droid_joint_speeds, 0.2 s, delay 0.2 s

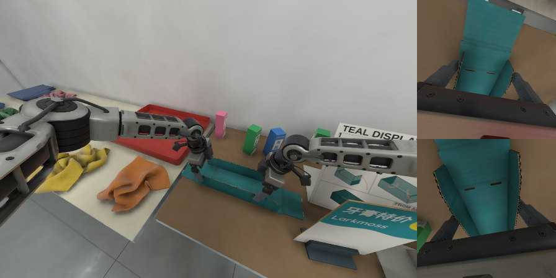R joints 83 54 -108 109 -98 55 -15, 415 -187 853, 9 24 -97, -94 34 0, 110. L joints 88 14 -113 76 -83 54 -51, 497 11 851, 6 -21 -98, 93 -34 13, 110. Torso joints 434. Base. Head 0 40. Camera 125 0 1317, 77 0 -64, 0 -100 0

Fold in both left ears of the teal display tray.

[0.00, 0.00, 0.00, 0.00, 0.00, 0.00, 0.00, 0.00, -0.02, -0.01, 0.00, 0.01, 0.04, 0.06, -0.03, 0.00, 0.000, 0.000, 0.000, 0.00, 0.00, 0.00]
